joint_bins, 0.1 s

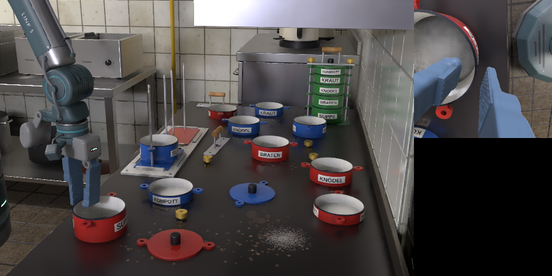R joints 16 28 125 0 27 -79, 445 -123 56, 0 0 -100, -89 46 0, 27. Torso joints 19. Base. Camera 843 -1022 505, -13 94 -32, 99 13 0

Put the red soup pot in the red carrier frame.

128 131 127 128 126 128 77 128 128 128 128
